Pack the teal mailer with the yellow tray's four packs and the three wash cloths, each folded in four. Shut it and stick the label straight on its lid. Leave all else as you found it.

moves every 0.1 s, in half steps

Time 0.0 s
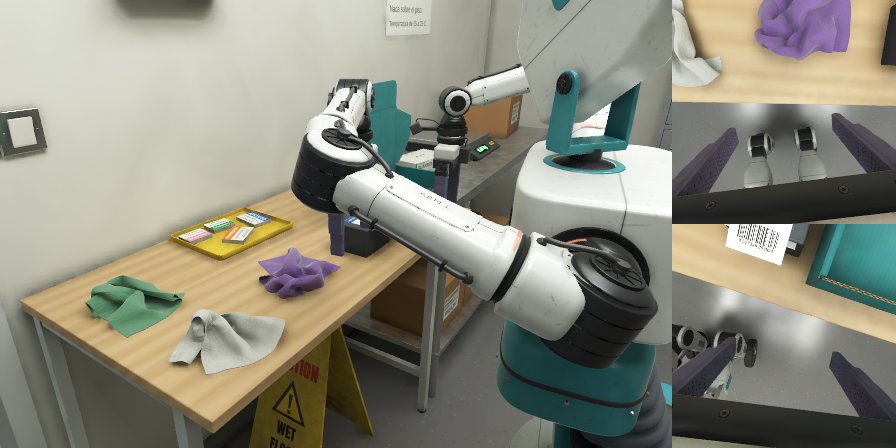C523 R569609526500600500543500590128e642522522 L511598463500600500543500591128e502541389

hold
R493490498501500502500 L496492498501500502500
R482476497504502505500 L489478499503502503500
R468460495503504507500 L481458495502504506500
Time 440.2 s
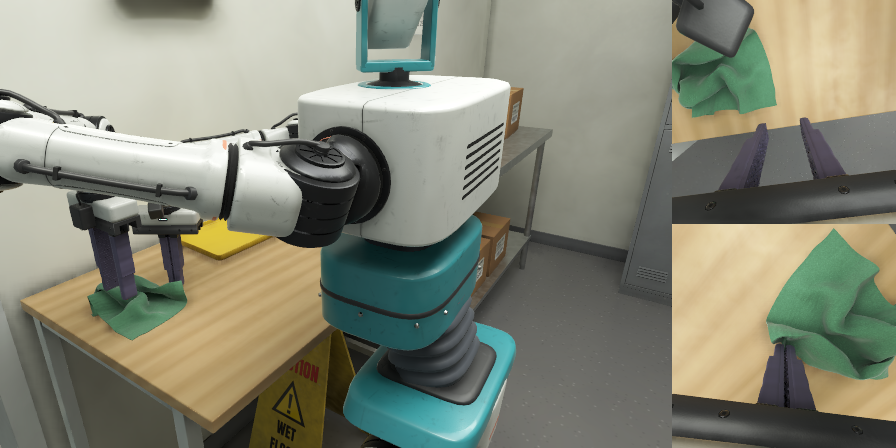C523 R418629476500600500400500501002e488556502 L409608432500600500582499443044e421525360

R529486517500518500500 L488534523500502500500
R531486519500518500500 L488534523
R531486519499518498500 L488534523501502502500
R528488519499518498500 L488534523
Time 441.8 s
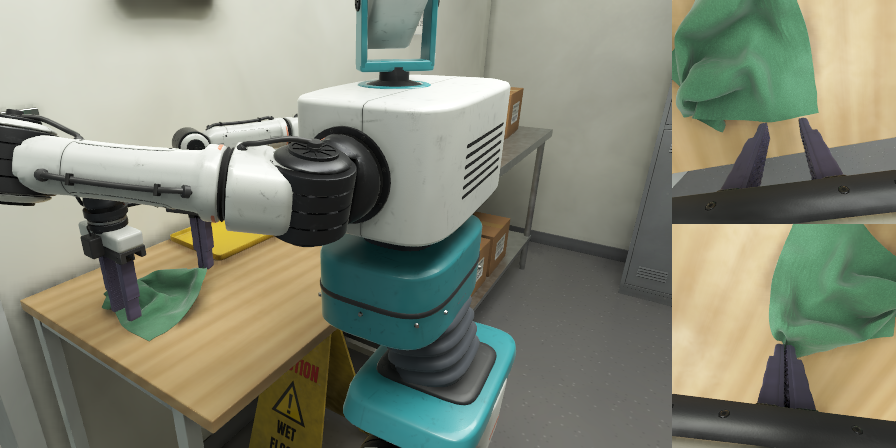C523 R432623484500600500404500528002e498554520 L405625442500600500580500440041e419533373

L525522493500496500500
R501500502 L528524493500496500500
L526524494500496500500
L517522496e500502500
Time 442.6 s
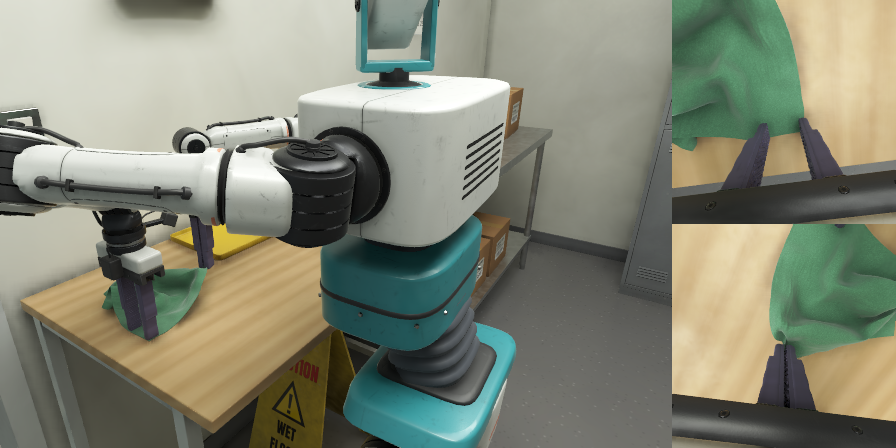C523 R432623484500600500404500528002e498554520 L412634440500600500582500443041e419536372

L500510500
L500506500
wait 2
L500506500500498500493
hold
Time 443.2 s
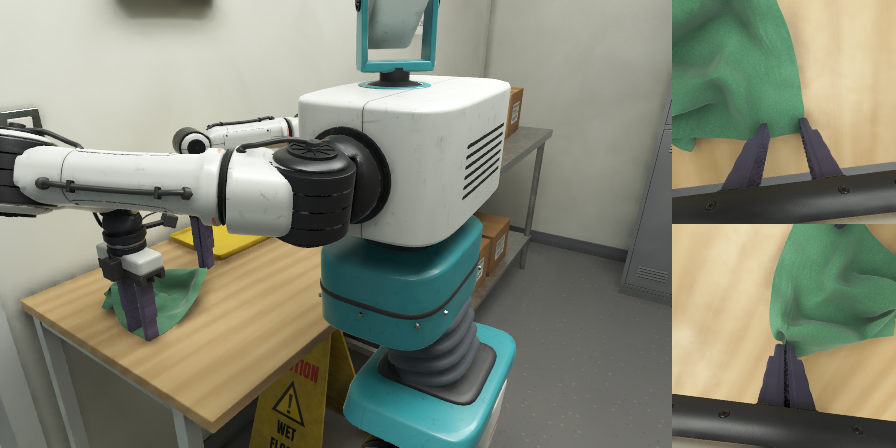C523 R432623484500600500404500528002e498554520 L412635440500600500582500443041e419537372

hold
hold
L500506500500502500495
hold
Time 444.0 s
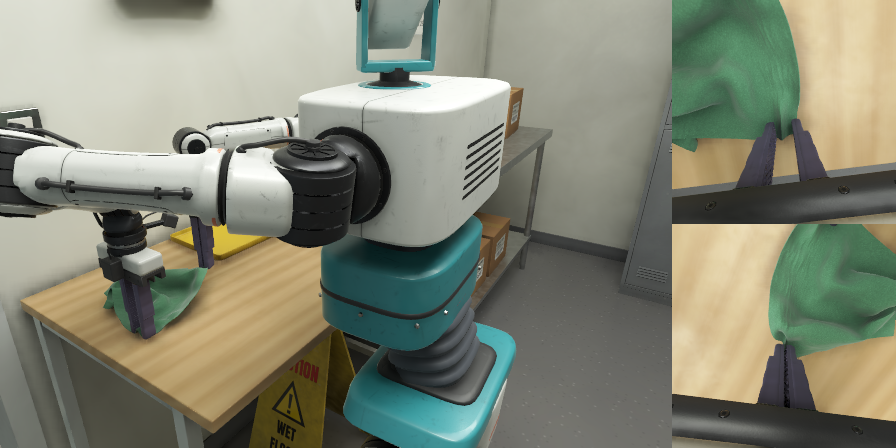C523 R432623484500600500404500528002e498554520 L412635441500600500582500443022e419537372

hold
hold
L500506497499500498495
hold
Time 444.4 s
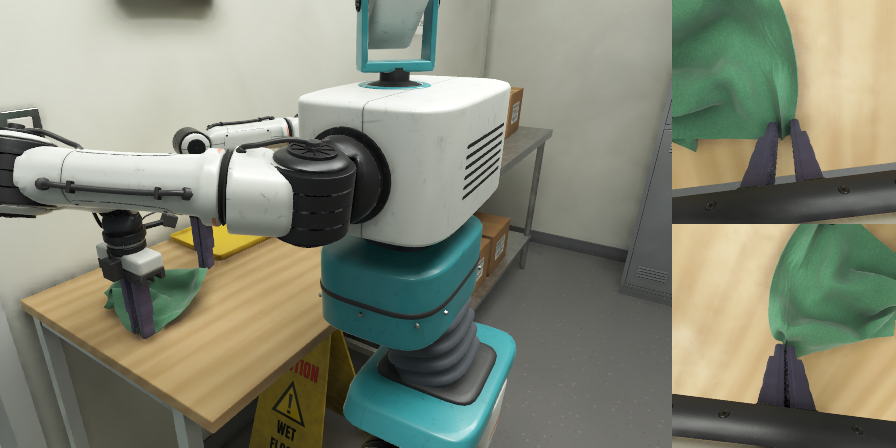C523 R432623484500600500404500528002e498554520 L412635441500600500582500443017e419537372

hold
hold
L499506498500500500494
hold
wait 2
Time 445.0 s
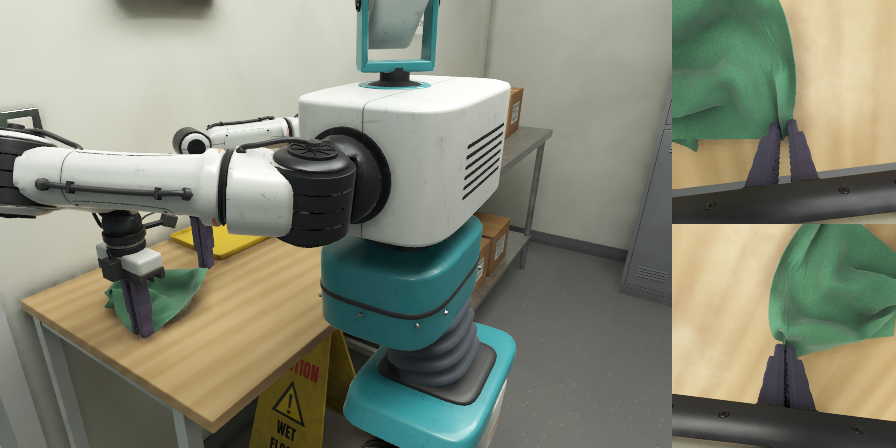C523 R432623484500600500404500528002e498554520 L412635441500600500582500443012e419537372

L500506497500500500496
hold
hold
hold
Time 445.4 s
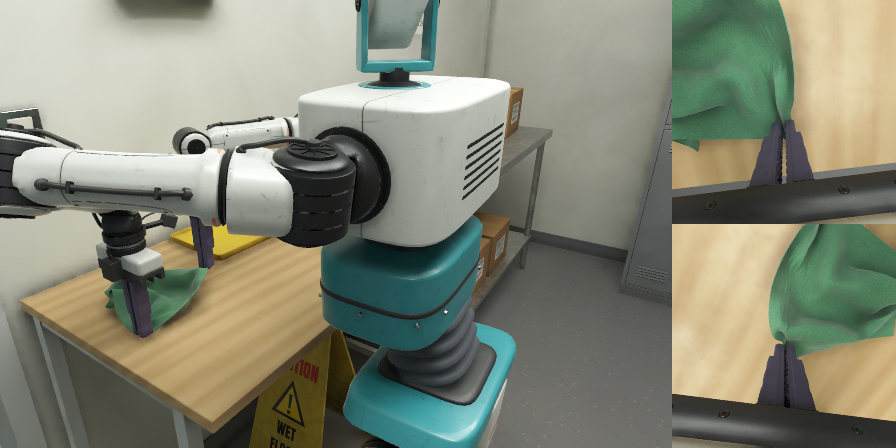C523 R432623484500600500404500528002e498554520 L412635441500600501582501443006e419537372

L502506499497500500495
hold
hold
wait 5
R501496502500504500500 L502492499
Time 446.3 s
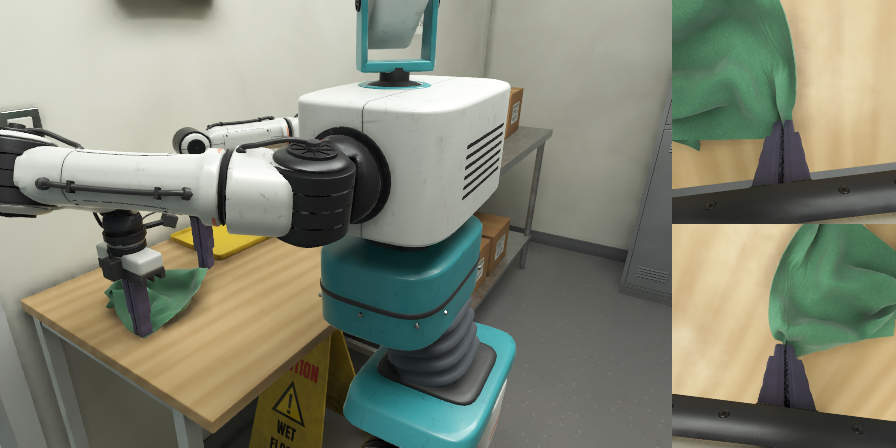C523 R432623484500600500404500528002e498554520 L412635441500600500582500443002e419537372

R504490502500506500500 L503478497
R508480501498506501500 L503458497
R514474502500508500500 L506444498e504466486
R520470502500510500500 L509440495
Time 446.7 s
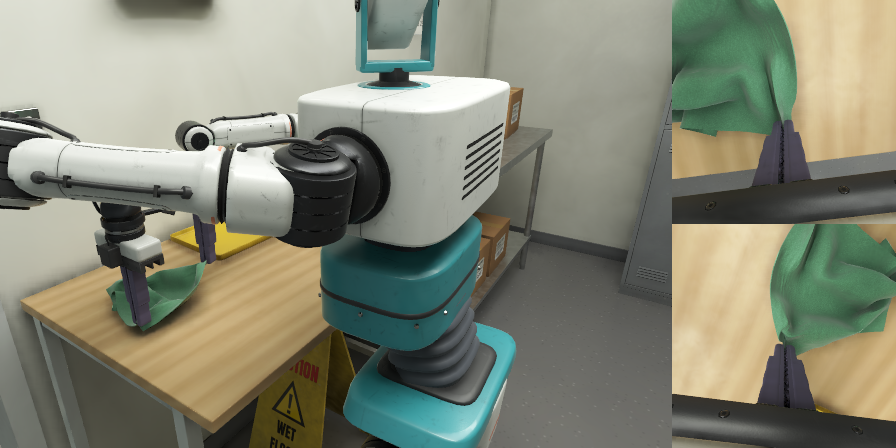C523 R434619485500600500406499533002e499553522 L413627440500600500582500443002e419532370

R524464501499510498500 L513442494
R529458497499508498500 L517444496
R532456498502508499500 L519444495
R533456497502508499500 L522444495
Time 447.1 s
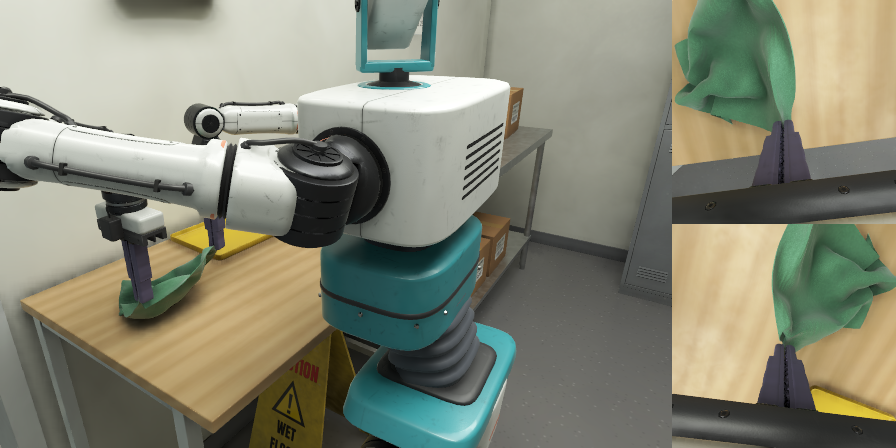C523 R440610484500600500408499539002e502550526 L416614439500600500582500443002e420526367

R533454497499508498500e515474519 L523446494e508468488
R536454497499508498500 L523446494
R536454497500508500500 L523446494
R535456495499506498500 L523446494
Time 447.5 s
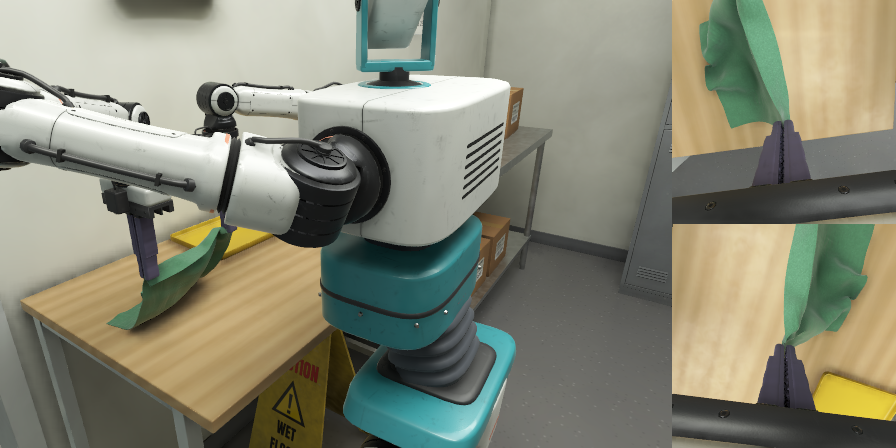C523 R447600484499600500411499545002e506545530 L421602438500600500582500443002e422520364

R535454495499506498500 L525446493
R537456496502508499500e517462515 L527450492
R541458493502508499500e521450517 L529452492
R544458491499506498500e523454515 L535454490
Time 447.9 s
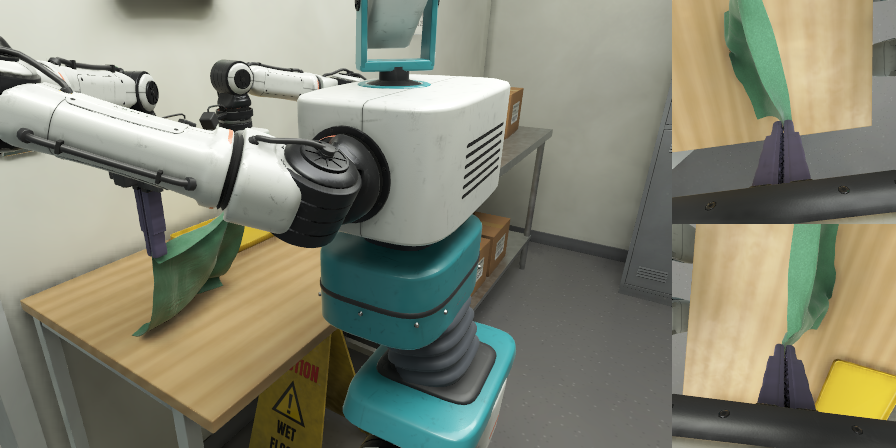C523 R456590482499600501413499550002e509537533 L427590436500600500582500443002e424515361

R544460491499506498500e523454512 L538456490
R545464489e522462511 L541460487
R548468487499504498500 L543464486
R550470486499504498500 L544468485
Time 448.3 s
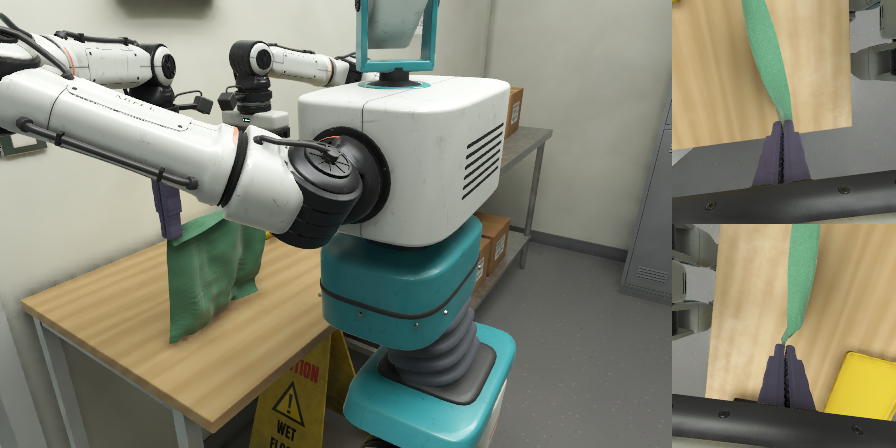C523 R464583480500600500415500552002e514529536 L435582433500600500582500443002e426511359

R550470486 L546470487e512478490
R550470486502504499500e517472505 L546472487e514476492
R550470486e524456504 L546472487e512480493
R549472484499504498500e524460504 L544472485e511482494
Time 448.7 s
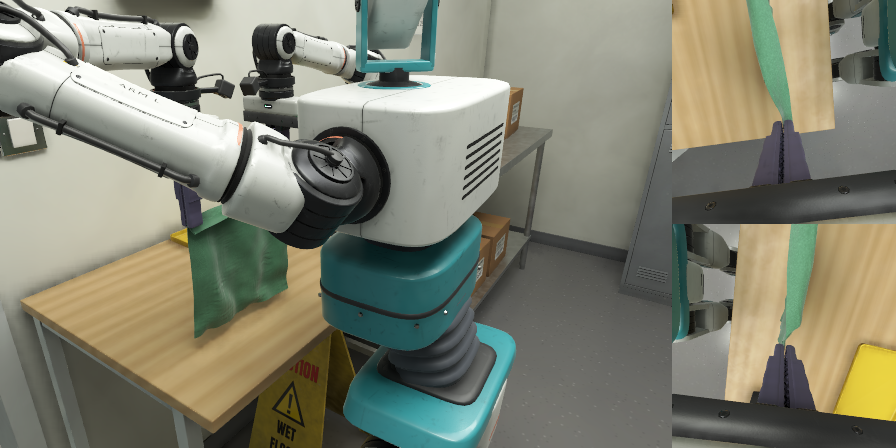C523 R477575476499600501416499555002e519522537 L446575430500600500582500443002e429506357

R550472486e521472504 L544472485e511482494
R550472486499502498500 L546474487e511482494
R549472484 L544474488e512482496
R540476489500504500500 L535478490e510484497
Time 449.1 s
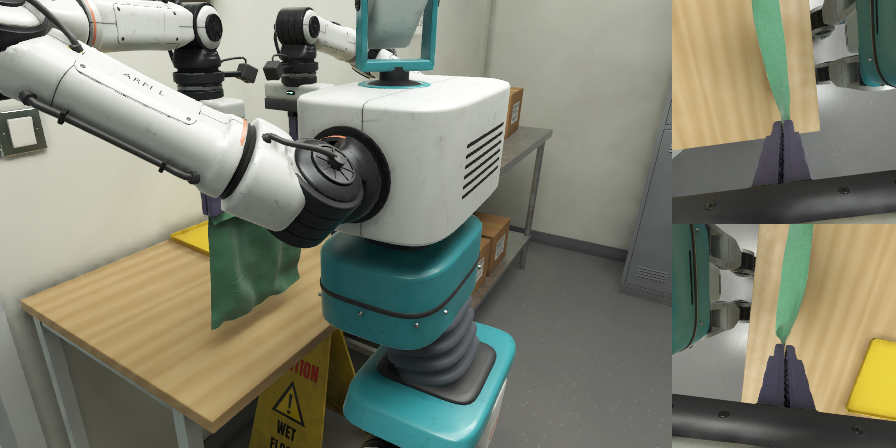C523 R488569473500600500417500556002e523517538 L456569426500600500582500443002e432502356

R528484493 L525484493
R515492496 L512492496
hold
hold
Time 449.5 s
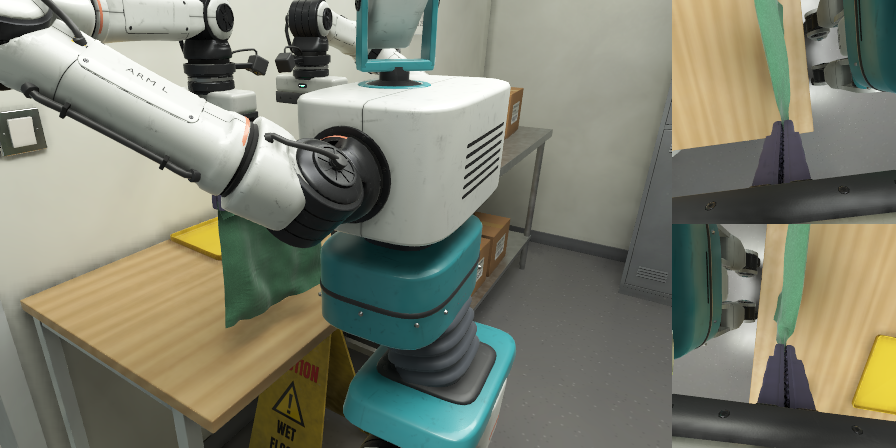C523 R492566472500600500418500557002e524515538 L459566425500600500582500443002e433500355

hold
hold
hold
hold
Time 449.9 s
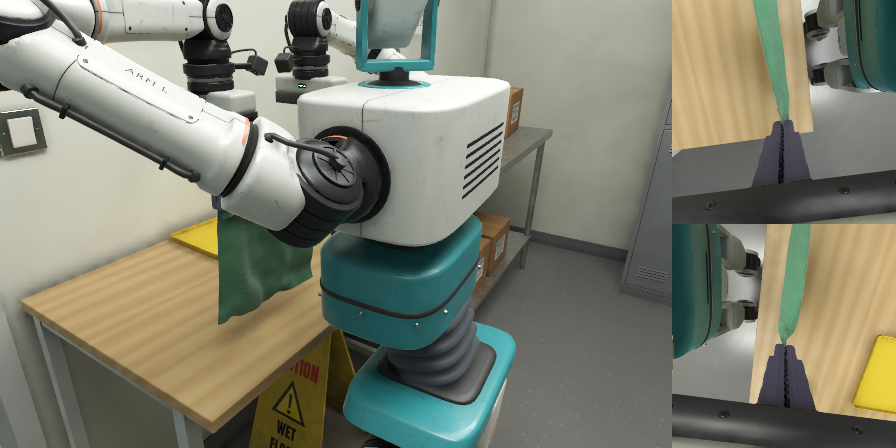C523 R492566472500600500418500557002e524515538 L459566425500600500582500443002e433500355

hold
hold
R502512499 L503512500
R503526497 L503526500
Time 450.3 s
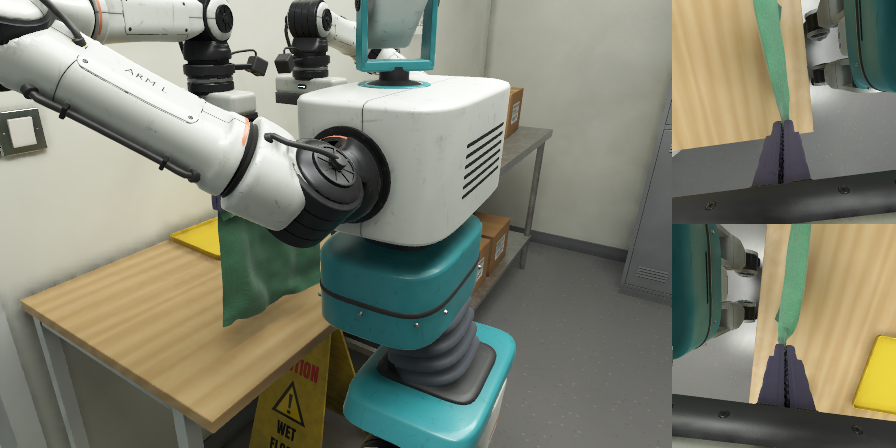C523 R492567472500600500418500557002e524515538 L459567425500600500582500443002e432501355

R503542497 L503540497
R503550497 L505550496
R500554500 L500556500
R491552505 L489552506e489516509
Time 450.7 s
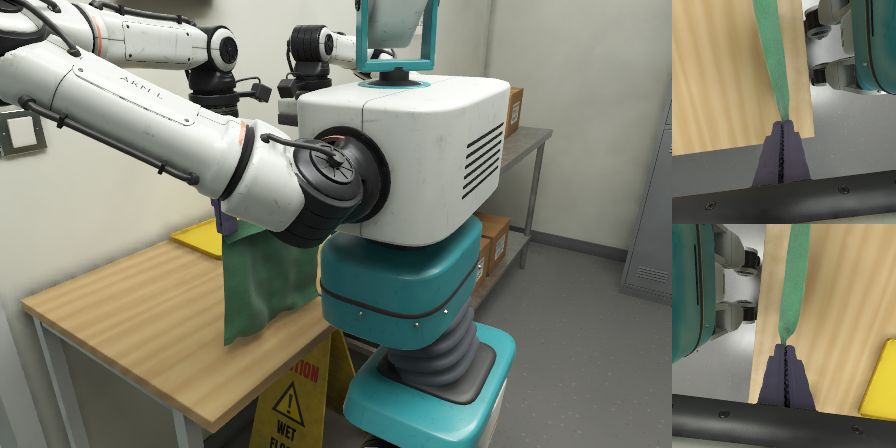C523 R492578471500600500418500557002e523521539 L460578425500600499582500443002e430505357

R477542516 L477540516e490512510
R464528526 L465528523e490514513
R455520531 L457520529e490514516
R454516532 L454516532e491510518
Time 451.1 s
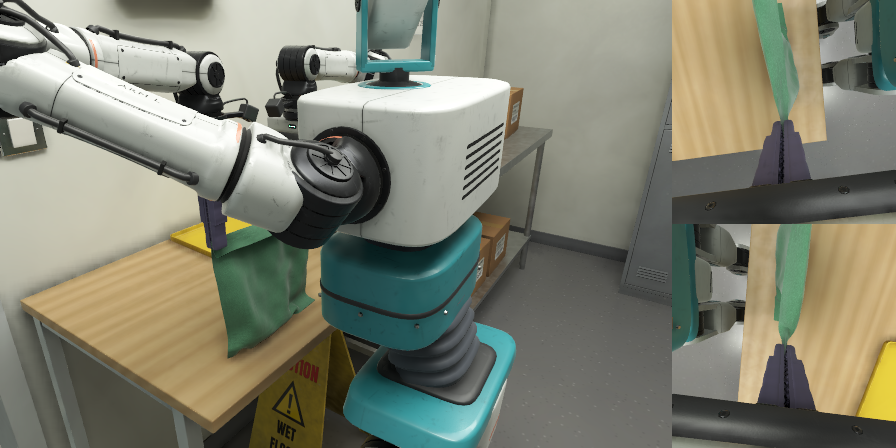C523 R485585476500600500418500557002e523526541 L453585430501600499582499443002e428508360

R454512532 L452512533
R455510531 L454512532
R453512530 L454512532
R453514530 L454512529
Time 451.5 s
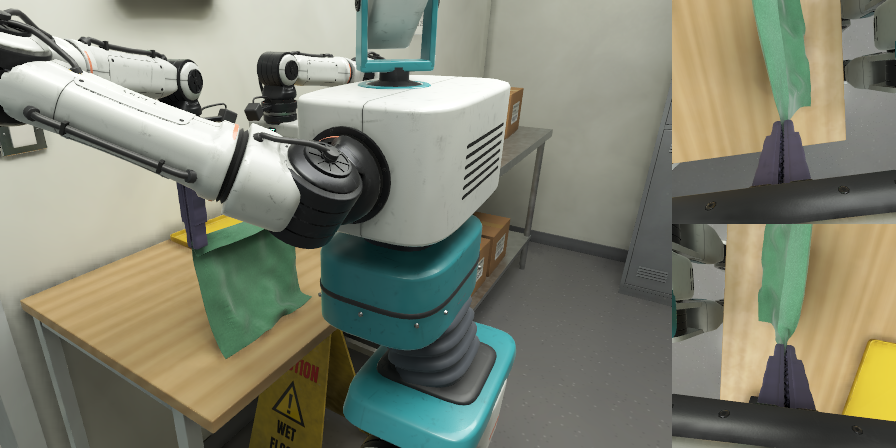C523 R475588483500600500418500557002e522530541 L443588437500600499582499443002e426510365

R455518531 L454516529
R458522528e492508496 L457522529
R462530526e492508496 L463530527
R463534524 L463536524
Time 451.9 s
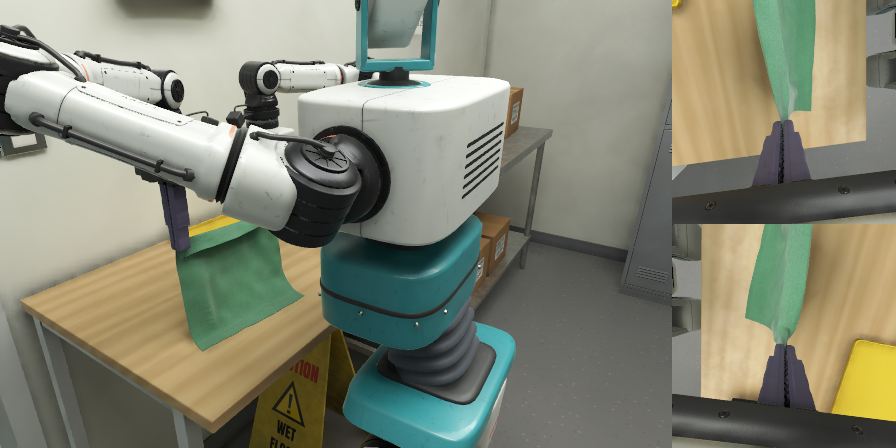C523 R466593490500600500418500557002e521532541 L433593443500600499582499443002e424514370

R465538523 L465538523
R465538523 L465538523e495516522
R466540522 L468540523
R466540522 L466540522
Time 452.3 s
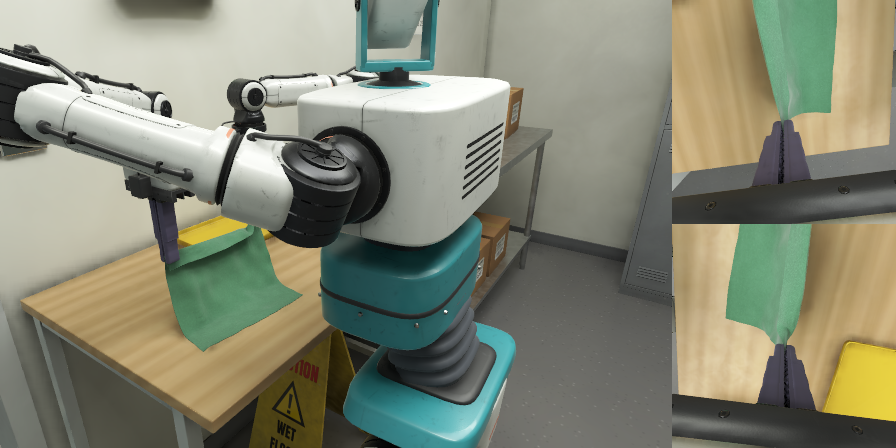C523 R458602495500600500418500557002e518537540 L426602449500600499582499443002e422518376

R468540523 L466540522
R469542522 L466540522
R468542521 L469542522
R468542521 L469542522
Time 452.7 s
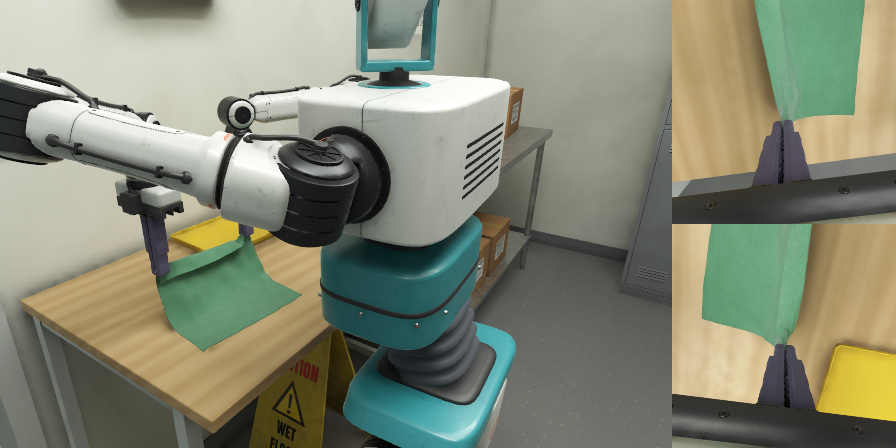C523 R451611500500600500418500557002e516542538 L419611454500600499582499443002e421525381

R468542521 L469542519e499522524
R471542521 L469542519e500520526
R469542522 L469542522
R469542519 L471542521
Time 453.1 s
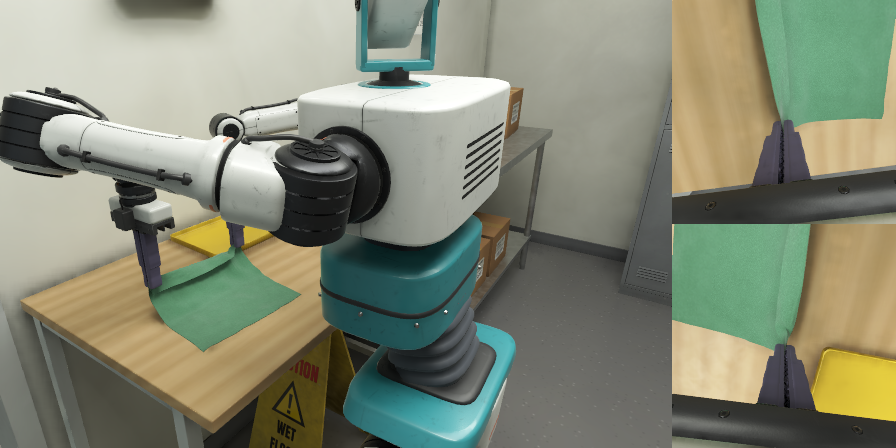C523 R445619504500600500418500557002e512547536 L413619458500600499582499443002e421530388

R474534516 L475534517
R483522511 L482522512
R492510506 L492510506
L498504501
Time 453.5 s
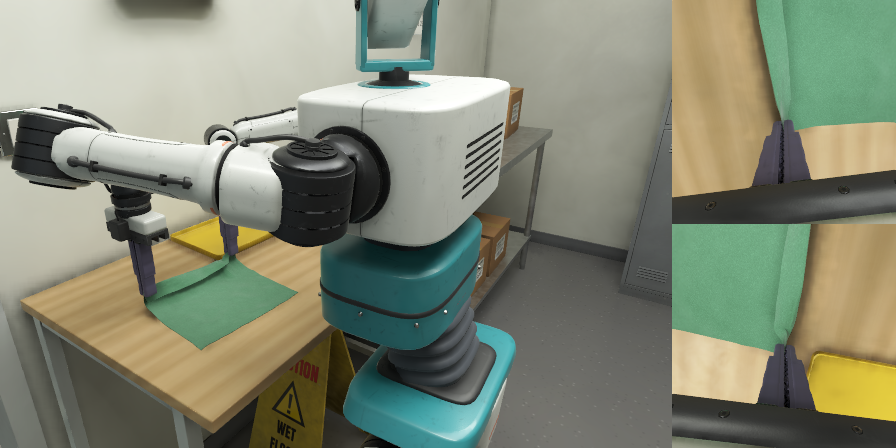C523 R440626507500600500418500557002e510549534 L408626461500600499582500443002e421535391

hold
R500500500
hold
R503494497500502500500 L503494497500504500500
R508486494500506500500 L506490495500506500500
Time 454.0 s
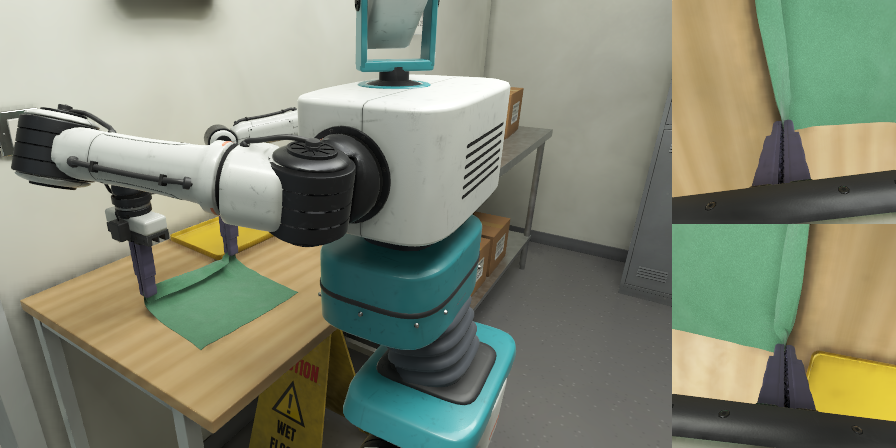C523 R440626507500600500418500557002e510549534 L408626461500600500582500442002e421535391

R512474490500508500500e505480506 L509484492500508500500
R517468486500510500500 L511478488500510500500
R523466484502508499500 L516476485
R526470482 L520480484
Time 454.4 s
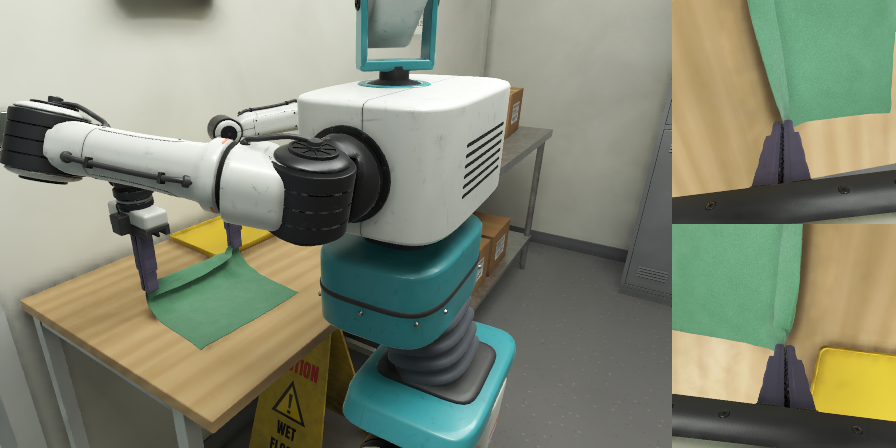C523 R444619504500600500422499562002e512545536 L411621458500600500578500438002e421532387

R527474479 L522484482
R530480476 L523486481
R531482475 L524490478e500486477
R531486475 L524492478e501484479
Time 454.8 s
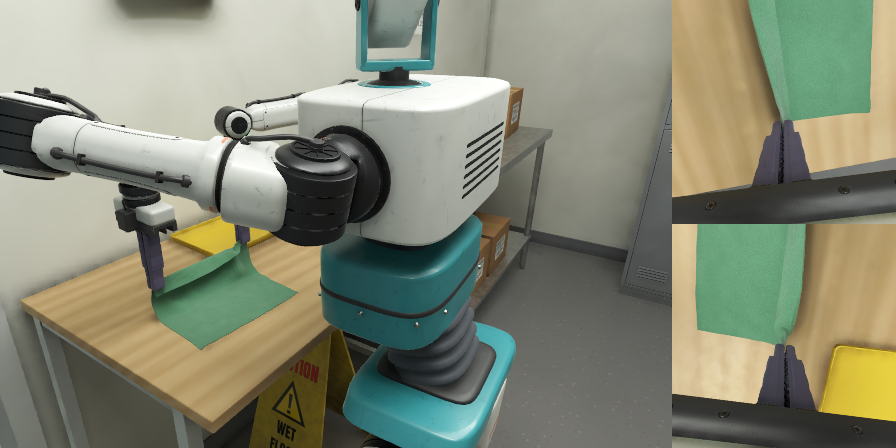C523 R450615500500600501422499563002e515543538 L415618455500600500578500438002e420529382

R533490474 L524494478e500490477
R536494474 L527498479e499492480
R536500474 L527500479e500492477
R533506474 L527504479e499496480
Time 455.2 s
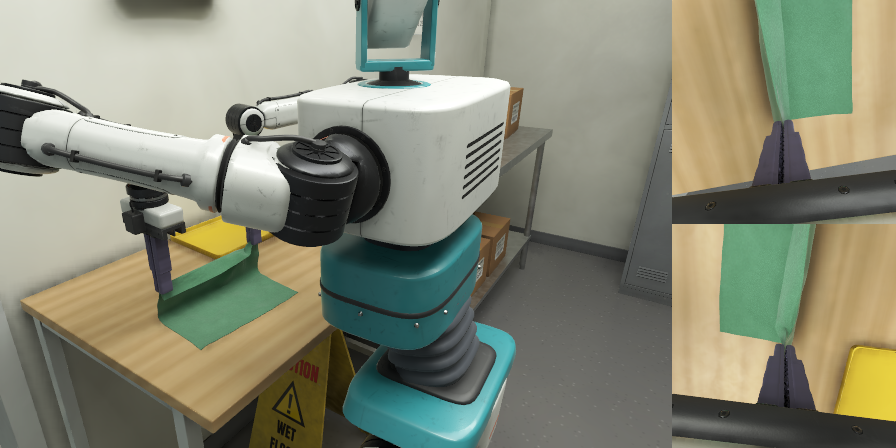C523 R458613493500600501422499563002e517542539 L422617449500600500578500438002e420526378

R533510474 L525508477499502498500e499498480
R533512474 L525510477e500496484
R531516475 L524512478
R531518478 L523514481
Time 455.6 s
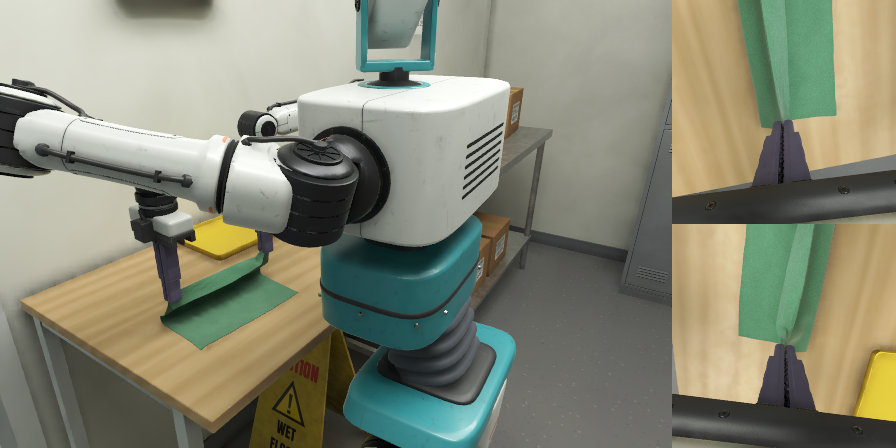C523 R464615488500600501422499563002e518544540 L426619445500600500578500437002e420526374

R529522479 L522518482
R527528479e500508500 L519520482
R525530480499500498500 L519520482
R523530481 L517522483
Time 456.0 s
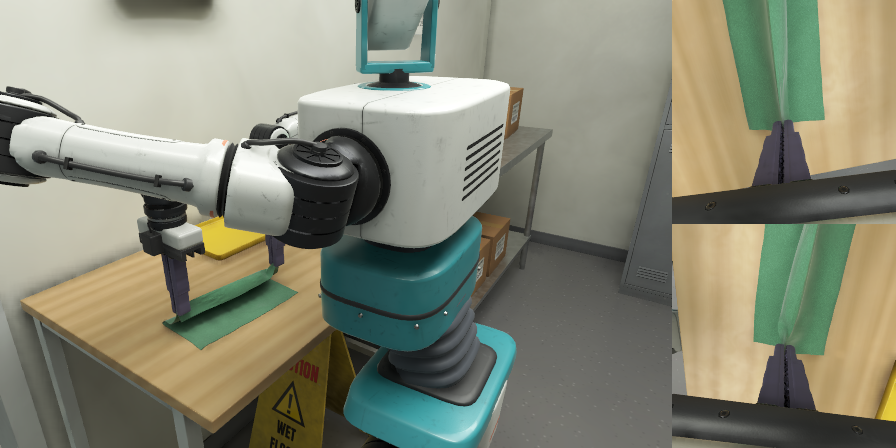C523 R470621483500600501422500563002e518546540 L431623441500600500578499437002e420528372

R522534482 L516524487
R517536486 L514528489
R514532489 L511524491
R509524492 L505516493
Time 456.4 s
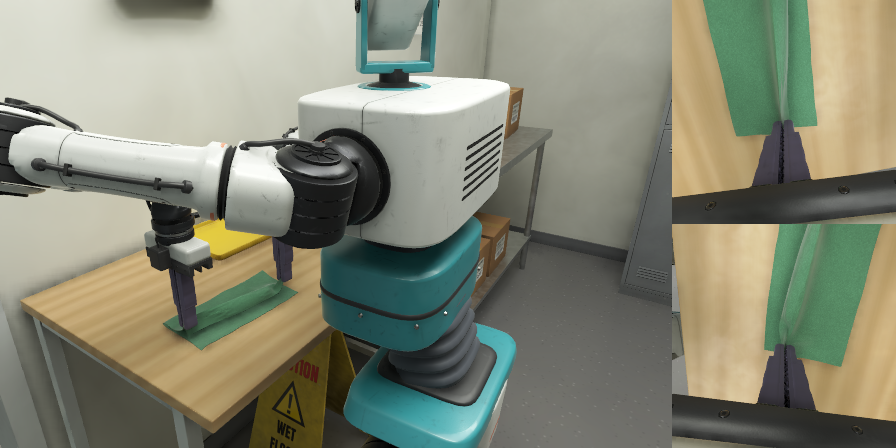C523 R475629479500600500422500562002e518550539 L435629438500600499578499437002e419530371

R506514498 L505508496
L502504499
R500500500
hold
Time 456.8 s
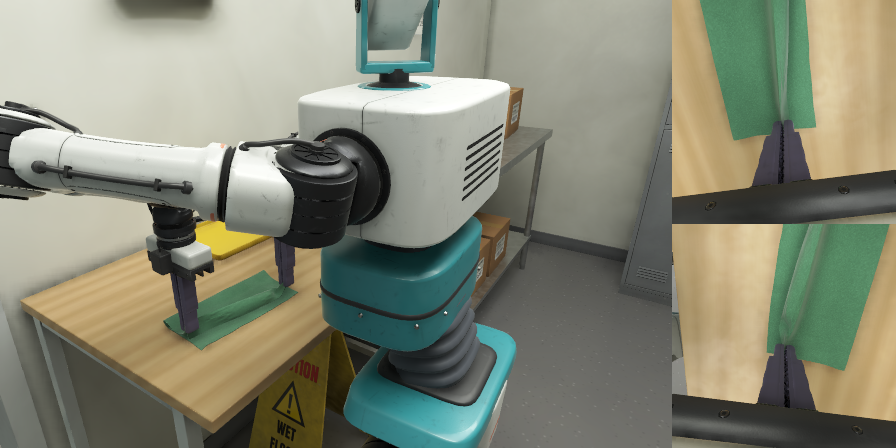C523 R476631479500600500422500562002e518551539 L435630437500600499578499437002e419531371

hold
R501502502 L500502500
R501506502 L500506500
R502510499 L502510499
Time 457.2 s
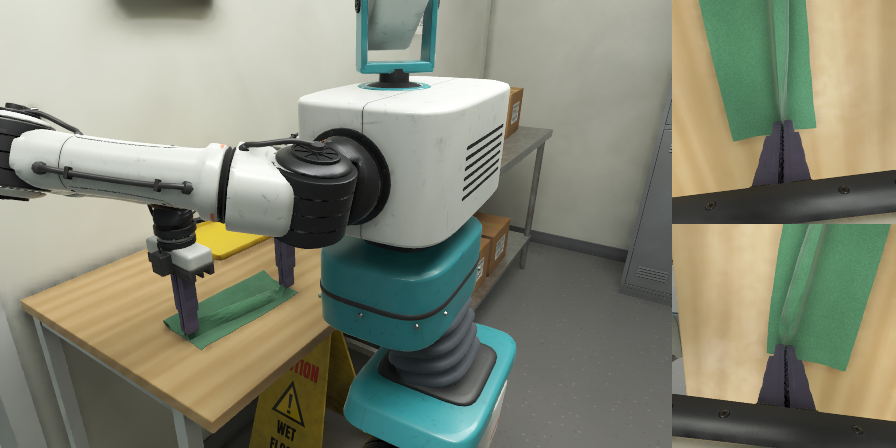C523 R476631479500600500422500562002e518552539 L435631437500600499578499437002e419531372

R502514499 L502514499
R502514499 L503516497e498502501
R502514499 L500514497e499500506
R502512499 L500512497
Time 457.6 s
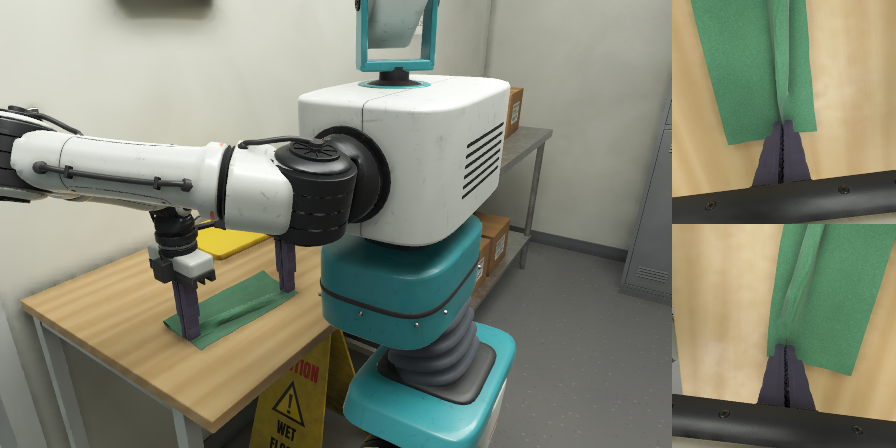C523 R476634478500600500422500562002e518553539 L435634437500600499578499437002e419532372

R500510500 L502510499
L502506499
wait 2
R503506500499500498510 L503506497499500498510
R504506499499500498508 L505506496
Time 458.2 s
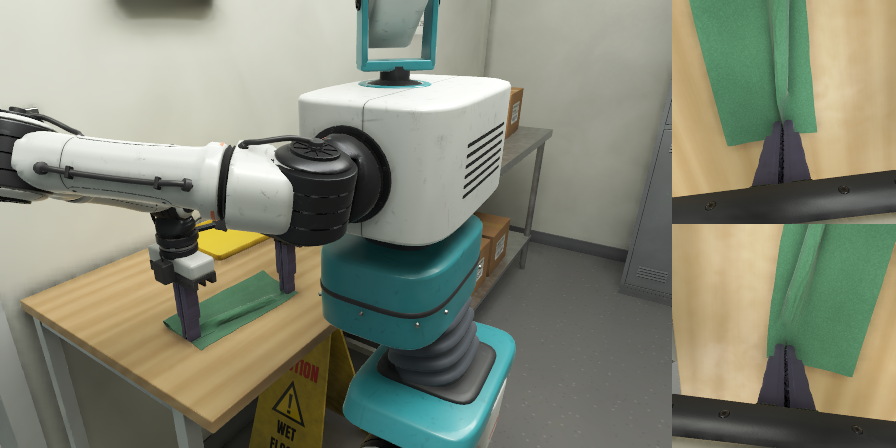C523 R476635478500600500422500562002e518554539 L436635437500600500578500437002e419533372

R505506496 L505506493
R506506495500500500511 L507506492500500500515
R507506497 L507506492
R506506498499500498507 L506506495499500498505
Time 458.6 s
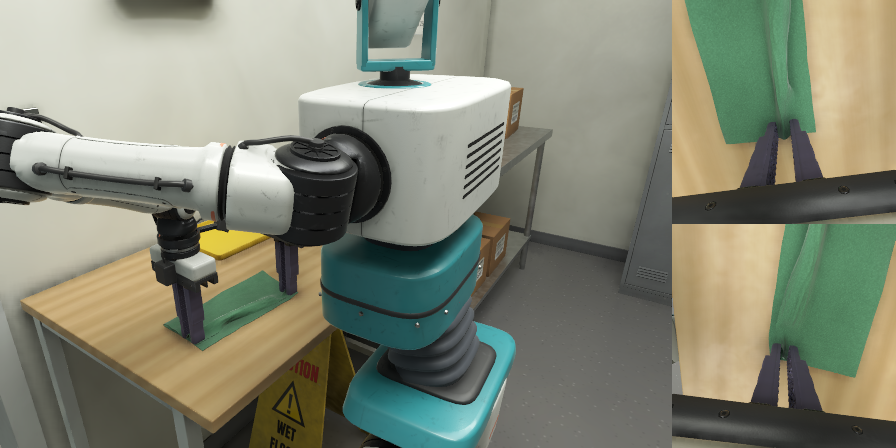C523 R476635478499600500422500562010e519554539 L436635436500600500578500437017e419532372

R506506498 L508506494
R506506498502500499504 L507506492499500498505
R507506497 L507506492
R507506497499500498503 L507506492499500498505
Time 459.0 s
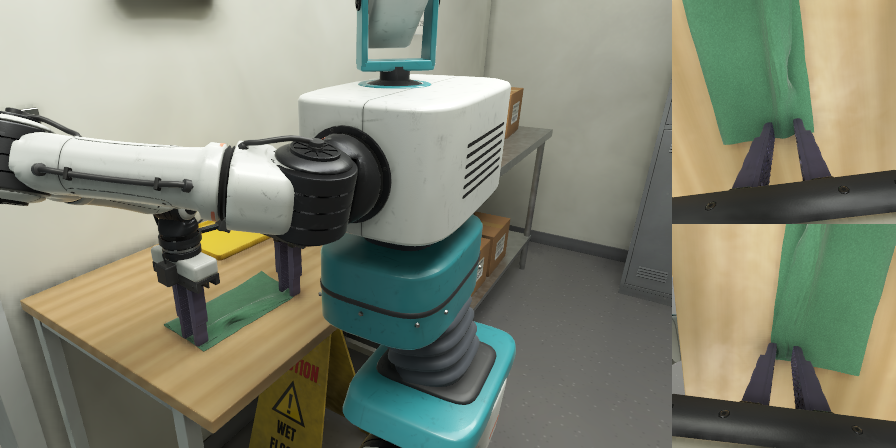C523 R477635477499600500422499563021e518554539 L438635435500600500578500437027e419533371

L507506492
R506506495500500497504 L508506494497500500505
R506506495500500497500 L508506494
R506506498499500498504 L508506494499500498505
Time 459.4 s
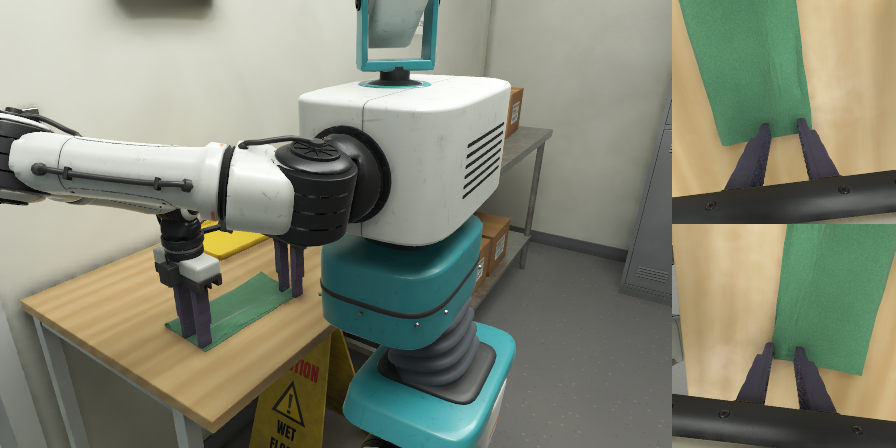C523 R478635477500600500422500563028e518554539 L439635435500600500578500437037e419532371

R507506497 L507506492
R507506497 L507506492
hold
hold
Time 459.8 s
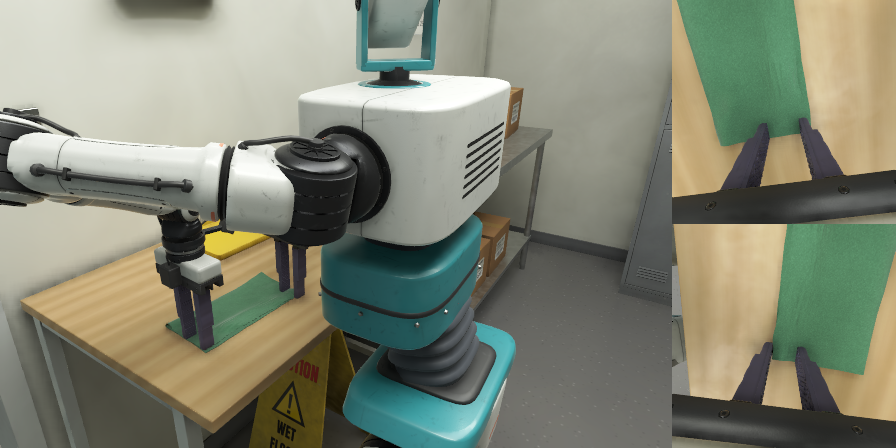C523 R479635476499600500422500563032e518554539 L439635434500600500578500437041e419532370

hold
R503492497 L503492497
R503476497500502497503 L502476496
R496458498500508500500 L499458496500498500500
